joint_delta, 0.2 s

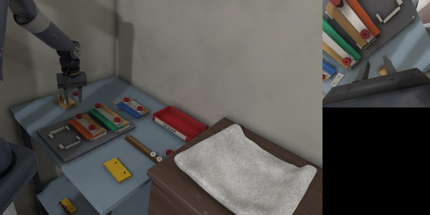R joints 12 34 99 0 47 135, 454 -84 82, 0 0 -100, -55 84 0, 41. Torso joints 531. Camera -380 -543 652, 84 9 -53, 17 -98 10

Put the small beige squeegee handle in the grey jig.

R441550424505523423500
